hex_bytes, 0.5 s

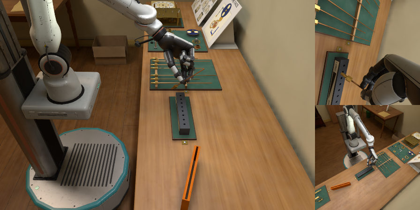R 116 584 814, 25 59 -77, 80 31 50, 0, tips 22 57 176, 34 78 178, 9 77 178, -15 60 80, -31 59 72. Base. Camera 743, 1 67 74, 100 -1 0

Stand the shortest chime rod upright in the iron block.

63D6B4ABBAD35B3A5BFFF800800800800800800800800800800800800800800800800800800
